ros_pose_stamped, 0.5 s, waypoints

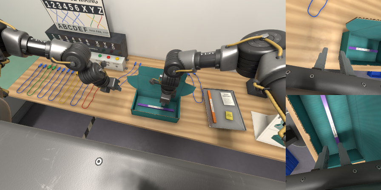R 476 -34 125, 1 0 -100, 100 -9 1, 24. L 473 236 179, 34 -22 -92, -7 -98 20, 30. Base. Camera 117 16 742, 52 10 -85, 20 -98 0
right_pose: {position: {x: 0.4764, y: -0.0341, z: 0.1247}, orientation: {x: 0.739, y: 0.673, z: 0.002, w: 0.002}}
right_gripper: {position: 0.0242}
left_pose: {position: {x: 0.4731, y: 0.2359, z: 0.1786}, orientation: {x: 0.979, y: -0.018, z: 0.173, w: 0.107}}
left_gripper: {position: 0.0298}
base: {forward: 0.0000, left: 0.0000, turn_left: 0.000}

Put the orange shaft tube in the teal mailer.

right_pose: {position: {x: 0.4475, y: -0.2003, z: 0.1275}, orientation: {x: 0.859, y: 0.511, z: 0.000, w: 0.000}}
right_gripper: {position: 0.0282}
left_pose: {position: {x: 0.4735, y: 0.2343, z: 0.1790}, orientation: {x: 0.979, y: -0.018, z: 0.173, w: 0.106}}
